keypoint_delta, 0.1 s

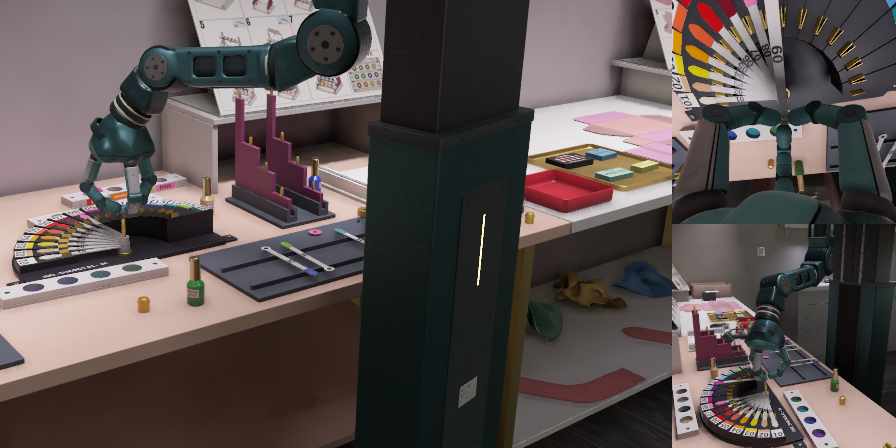R -313 490 1401, 0 100 0, 100 0 -3, 10, tips 0 -13 136, 12 7 136, -11 7 136. Base. Camera 564, 1 33 94, 100 -4 0

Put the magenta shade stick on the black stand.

R498508500509500500489500500t500502498i495497497m504498497 B500500500
